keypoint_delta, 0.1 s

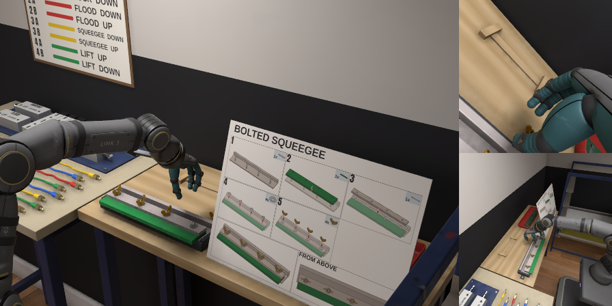R -115 700 1198, 0 100 0, 59 0 80, 33, tips 11 18 105, 18 64 105, 3 63 105. Base. Camera 784, -1 45 89, 100 2 0

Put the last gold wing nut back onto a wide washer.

R551502496505501506496500494t502503500i500494500m500495500 B500500500
